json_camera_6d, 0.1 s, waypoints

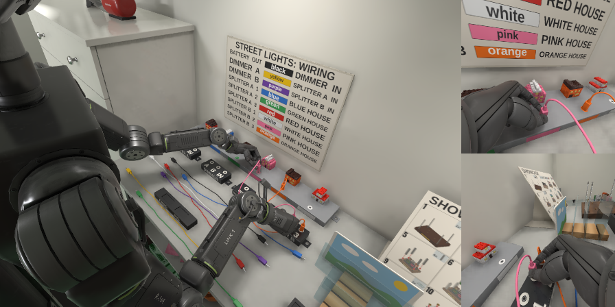R 196 204 795, 45 18 87, 76 43 -48, 2, tips 12 29 105, 13 48 106, 6 38 52, -8 35 47, -18 35 43. L 105 49 992, 47 88 1, -72 39 -57, 1, tips 13 -30 104, 14 -50 105, 6 -38 53, -9 -36 47, -18 -35 43. Base. Camera 701, 5 -78 -62
{"right": {"position": [0.196, 0.204, 0.795], "rotation": [0.467, -0.882, -0.055, 0.762, 0.434, -0.481], "gripper": 0.002, "thumb": [0.012, 0.029, 0.105], "index": [0.013, 0.048, 0.106], "middle": [0.006, 0.038, 0.052], "ring": [-0.008, 0.035, 0.047], "little": [-0.018, 0.035, 0.043]}, "left": {"position": [0.105, 0.049, 0.992], "rotation": [0.510, -0.263, -0.819, -0.721, 0.389, -0.574], "gripper": 0.001, "thumb": [0.013, -0.030, 0.104], "index": [0.014, -0.050, 0.105], "middle": [0.006, -0.038, 0.053], "ring": [-0.009, -0.036, 0.047], "little": [-0.018, -0.035, 0.043]}, "base": [0.000, 0.000, 0.000]}

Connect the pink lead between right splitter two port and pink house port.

{"right": {"position": [0.195, 0.207, 0.798], "rotation": [0.468, -0.882, -0.054, 0.762, 0.434, -0.481], "gripper": 0.000, "thumb": [0.016, 0.058, 0.091], "index": [0.019, 0.020, 0.090], "middle": [0.006, 0.038, 0.053], "ring": [-0.008, 0.035, 0.048], "little": [-0.018, 0.034, 0.044]}, "left": {"position": [0.104, 0.052, 0.994], "rotation": [0.503, -0.270, -0.821, -0.721, 0.393, -0.571], "gripper": 0.000, "thumb": [0.016, -0.057, 0.091], "index": [0.019, -0.024, 0.092], "middle": [0.006, -0.037, 0.054], "ring": [-0.009, -0.036, 0.048], "little": [-0.018, -0.034, 0.044]}, "base": [0.000, 0.000, 0.000]}
